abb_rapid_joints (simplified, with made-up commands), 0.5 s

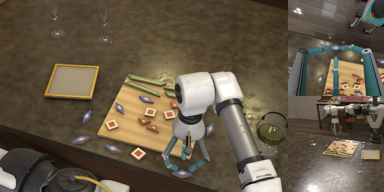R joints 83 85 -58 122 -84 103 140, 395 -351 886, 0 0 -100, 21 98 0, 36, tips 0 -24 200, 21 12 200, -21 12 200. Torso joints 212. Base. Camera -238 -502 1820, 64 28 -72, 40 -92 0
MoveAbsJ [82.6,84.6,-57.5,121.9,-83.8,103.5,139.6], v10, fine, tool0;
g_MoveTo 35.6;
Set_thumb [0.0,-24.2,199.8];
Set_index [21.0,12.1,199.8];
Set_middle [-21.0,12.1,199.8];
Set_torso [211.5];
Set_base [0.0,0.0,0.0];

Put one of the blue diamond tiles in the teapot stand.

MoveAbsJ [80.8,85.3,-58.6,122.5,-85.3,100.8,139.2], v20, fine, tool0;
g_MoveTo 35.5;
Set_thumb [0.0,-24.4,199.8];
Set_index [20.9,12.0,199.8];
Set_middle [-20.9,12.0,199.8];
Set_base [-0.1,0.0,0.0];
